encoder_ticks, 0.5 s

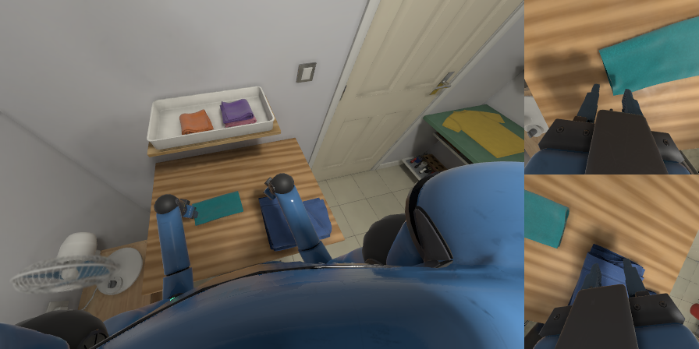R joints -11 -8 123 -4 -91 -24, 458 -157 914, 41 1 -91, 51 -83 22, 42. L joints 4 -3 108 2 -93 -27, 465 231 848, 22 -3 -98, -39 -92 -6, 43. Torso joints 716. Base. Camera 98 -18 1629, 53 -14 -84, -26 -97 0
1922,1961,3445,2004,1011,1777,42,2090,2019,3277,2075,991,1741,43,716,0,0,2048

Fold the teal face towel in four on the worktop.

2138,2023,3431,2103,928,1752,45,2095,2084,3180,2112,952,1904,46,716,0,0,2048
